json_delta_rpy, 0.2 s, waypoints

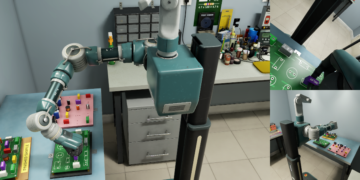R 430 67 46, 0 2 -100, -100 3 1, 1, tips 15 35 124, 16 57 125, 6 45 63, -11 42 56, -22 41 51. Base. Camera 295 856 885, -12 -82 -56, -99 14 0

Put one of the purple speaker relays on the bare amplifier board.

{"arm": {"position": {"x": 1.0, "y": -0.1, "z": -5.6}, "rotation": {"roll": 0.0, "pitch": -0.3, "yaw": 0.1}, "grip": 0.00, "thumb": {"thumb_x": 2.7, "thumb_y": 16.9, "thumb_z": -6.0}, "index": {"index_x": 3.1, "index_y": -16.1, "index_z": -6.7}, "middle": {"middle_x": -0.1, "middle_y": 0.0, "middle_z": -0.2}, "ring": {"ring_x": -0.2, "ring_y": 0.3, "ring_z": -0.3}, "little": {"little_x": 0.4, "little_y": 0.0, "little_z": 0.0}}, "base": {"forward": 0.6, "left": -0.1, "turn_left": 0.0}}
